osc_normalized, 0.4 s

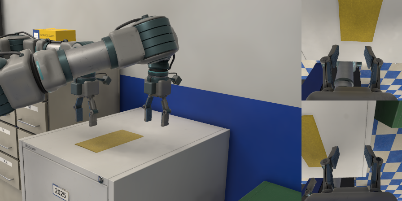R 596 -237 102, -1 1 -100, -1 -100 -1, 58. L 461 -54 90, 0 1 -100, -1 -100 -1, 58. Base. Camera -285 -963 443, 74 63 -24, 65 -76 3

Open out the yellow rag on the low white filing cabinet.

[0.161, 0.507, -0.119, 0.000, 0.000, 0.000, -0.21, 0.007, 0.035, -0.113, 0.000, 0.000, 0.000, -0.21, 0.000, 0.000, 0.000]
